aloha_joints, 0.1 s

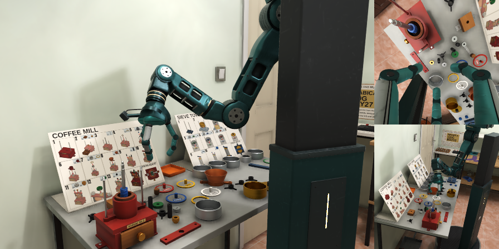R joints -76 19 107 37 -105 130, 112 408 232, 0 0 -100, 81 -59 0, 66, tips 0 -41 152, 36 21 153, -36 21 153. Torso joints 795. Base. Camera -766 576 481, 94 -29 -18, -30 -95 -2
[-1.335, 0.331, 1.869, 0.654, -1.825, 2.261, 0.45, 0.000, -0.041, 0.152, 0.036, 0.021, 0.153, -0.036, 0.021, 0.153, 0.795, 0.000, 0.000, 0.000]

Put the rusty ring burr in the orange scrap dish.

[-1.419, 0.471, 1.711, 0.624, -1.775, 2.303, 0.45, 0.000, -0.042, 0.152, 0.036, 0.021, 0.152, -0.036, 0.021, 0.153, 0.795, 0.000, 0.000, 0.000]
